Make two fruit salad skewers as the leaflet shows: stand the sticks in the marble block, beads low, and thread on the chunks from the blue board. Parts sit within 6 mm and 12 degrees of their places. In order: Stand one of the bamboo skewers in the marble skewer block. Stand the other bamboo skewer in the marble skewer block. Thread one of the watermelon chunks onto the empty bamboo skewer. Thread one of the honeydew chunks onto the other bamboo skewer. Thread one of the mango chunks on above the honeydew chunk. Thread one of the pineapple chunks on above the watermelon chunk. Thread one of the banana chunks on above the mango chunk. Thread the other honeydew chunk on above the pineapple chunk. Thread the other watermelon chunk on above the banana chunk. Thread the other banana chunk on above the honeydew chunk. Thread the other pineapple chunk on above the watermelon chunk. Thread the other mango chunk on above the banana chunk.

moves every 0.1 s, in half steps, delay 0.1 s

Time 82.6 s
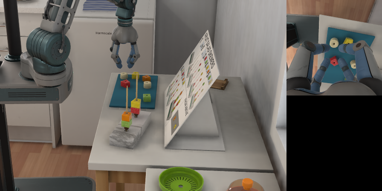C526 R485686705499600499577500436038t500471658i529500657m500528657r471500657e444583658

R499530506
hold
hold
hold
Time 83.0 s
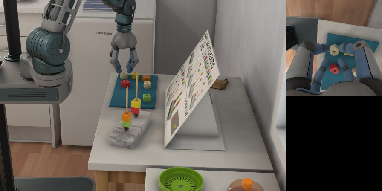C526 R485688705500600500577500436038t500471658i529500657m500528657r471500657e445584659

R502508500
R500518500
R500526498
R500528500
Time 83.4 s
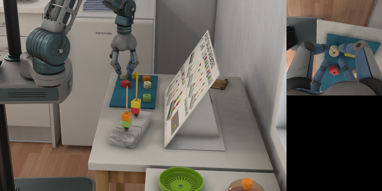C526 R485692705500600500577500436038t500471658i529500657m500528657r471500657e446585661

R500522500
R500512500
hold
hold
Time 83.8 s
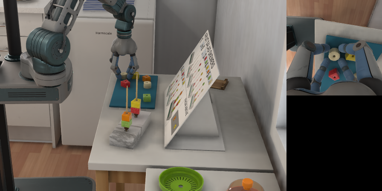C526 R485695705500600500577500436038t500471658i529500657m500528657r471500657e447586662

hold
Rt500506499i496500500m500496500r505500500
hold
Rt500505500i496500500
Rt500504500i496500500m500496500r505500500
Rt500504500i496500500m500496500r505500500
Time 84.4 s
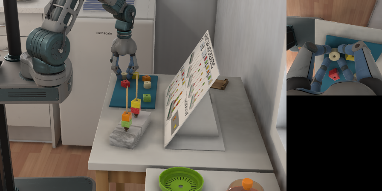C526 R485695705500600500577500436028t500477658i524500657m500525657r477500658e447586662

Rt500499500i496500500m500501500r505500500
Rt500502498i497500498m500496498r503500498
Rt500505497i493500496m500492496r507500496
R500486500
R500458500t500505499
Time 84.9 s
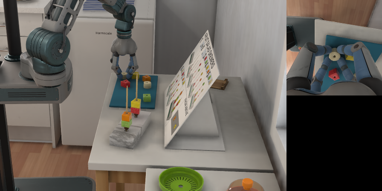C526 R485694705500600500577500436026t500478657i523500657m500524657r478500657e447586661

R500432496i494500498
R501414492t500504499
R502404484
R503396478
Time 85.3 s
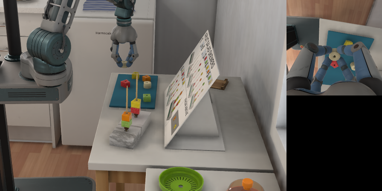C526 R485676703500600500577500436026t500479657i523500657m500524657r478500657e442580654

R502394470
R502396466
R501402456
R503410442498498502500
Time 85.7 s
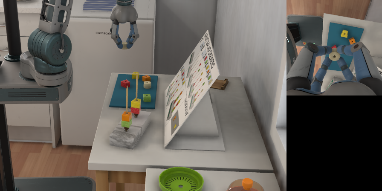C526 R485654696500600501577500436026t500479657i523500657m500524657r478500657e435576645

R503424424
R505440410498498502500
R506454400
R507466396500496500500
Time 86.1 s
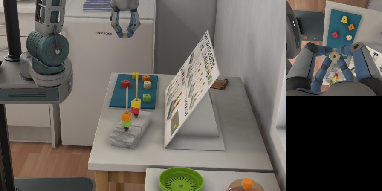C526 R486640678500600500578500437026t500479657i523500657m500524657r478500657e427574636

R505476392
R504482390498498500500
R506488390498498502500
R508492390498496502500
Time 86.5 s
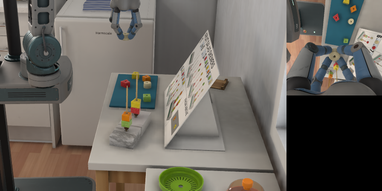C526 R487636651499600500580501440026t500479657i523500657m500524657r478500657e419574631

R508496390
R506500390498498500500
R506502390498498500500
R508504390
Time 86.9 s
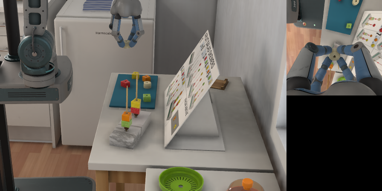C526 R488636628499600500581501441026t500479657i523500657m500524657r478500657e416574629

R508506390498498500500
R506508390500496500500e515508478
R507510392e520512472
R506514390498498498500e524512471
